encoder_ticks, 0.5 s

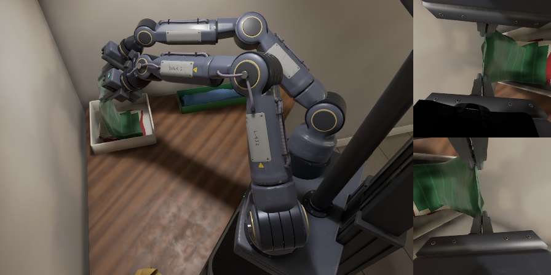R joints -2 63 35 47 -38 40 -108, 763 8 231, 58 46 -68, 49 47 73, 2. L joints -54 62 -59 76 -6 27 -25, 689 83 229, 72 27 -64, -49 -47 -74, 2. Torso joints 461. Base. Camera 98 520 889, 28 -55 -78, -87 -50 4
2030,2760,2443,2582,1610,2505,815,2,1429,2755,1382,2907,1976,2352,1761,2,461,0,0,2048

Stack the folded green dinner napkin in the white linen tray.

2020,2819,2441,2541,1605,2456,804,4,1467,2799,1375,2904,1973,2289,1777,4,461,0,0,2048
